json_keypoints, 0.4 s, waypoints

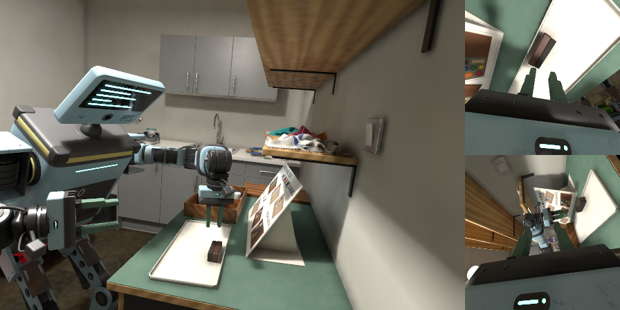R 506 -230 1012, 60 80 1, 1 0 -100, 44. L 622 72 907, -1 0 -100, -82 -57 0, 26. Base. Camera 959 -644 1259, -37 92 -15, 92 39 9
{"right": {"points": [433.7, -325.7, 1011.5, 505.9, -230.1, 1044.5, 506.3, -229.8, 980.1]}, "left": {"points": [622.9, 71.8, 1027.3, 603.2, 59.0, 907.4, 641.2, 85.5, 907.3]}, "base": [0.0, 0.0, 0.000]}

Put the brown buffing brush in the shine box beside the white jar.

{"right": {"points": [433.8, -325.9, 1011.4, 506.0, -230.3, 1044.4, 506.3, -230.0, 980.0]}, "left": {"points": [643.4, 71.7, 1011.1, 604.8, 57.6, 891.3, 680.5, 86.8, 891.0]}}
